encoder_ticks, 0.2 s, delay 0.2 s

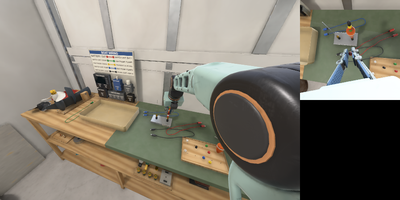R joints -62 21 -25 94 10 41 -3, 489 402 201, 36 26 -90, 60 -80 1, 14. Torso joints 277. Camera -8 189 616, 68 51 -53, 60 -80 0
1339,2288,1760,3116,2165,2514,2017,14,277

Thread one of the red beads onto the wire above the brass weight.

1359,2402,1793,2857,2179,2653,2036,9,277
